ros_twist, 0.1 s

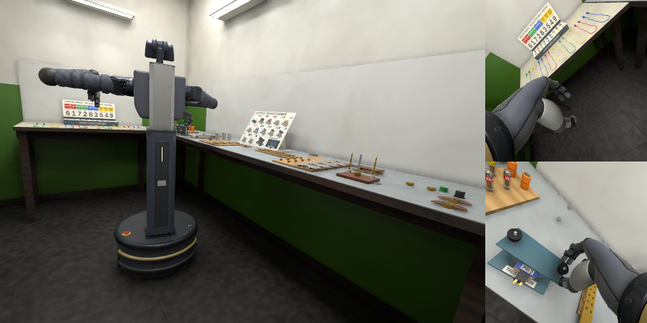R 574 -276 927, 1 -1 -100, 41 -91 2, 31, tips 13 23 124, 23 69 125, 6 69 124, -10 40 60, -22 40 55. L 452 394 1027, 0 0 -100, -99 -14 0, 42, tips 15 -18 125, 24 -75 125, 6 -76 125, -10 -40 66, -21 -39 59. Base. Camera -1510 121 1025, 89 -42 -19, -41 -91 8

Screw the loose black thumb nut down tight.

right_twist: {linear: {x: 0.006, y: 0.011, z: 0.001}, angular: {x: 0.00, y: 0.00, z: 1.75}}
right_gripper: {position: 0.031}
right_thumb: {thumb_x: 0.000, thumb_y: 0.000, thumb_z: 0.000}
right_index: {index_x: 0.000, index_y: 0.000, index_z: 0.000}
right_middle: {middle_x: 0.000, middle_y: 0.000, middle_z: 0.000}
right_ring: {ring_x: 0.001, ring_y: 0.001, ring_z: 0.013}
right_little: {little_x: 0.002, little_y: -0.006, little_z: 0.019}
left_twist: {linear: {x: 0.000, y: 0.000, z: 0.000}, angular: {x: 0.00, y: 0.00, z: 0.00}}
left_gripper: {position: 0.042}
left_thumb: {thumb_x: 0.000, thumb_y: 0.000, thumb_z: 0.000}
left_index: {index_x: 0.000, index_y: 0.000, index_z: 0.000}
left_middle: {middle_x: 0.000, middle_y: 0.000, middle_z: 0.000}
left_ring: {ring_x: 0.000, ring_y: 0.000, ring_z: 0.000}
left_little: {little_x: 0.000, little_y: 0.000, little_z: 0.000}
cmd_vel: {linear: {x: 0.000, y: 0.000}, angular: {z: 0.00}}
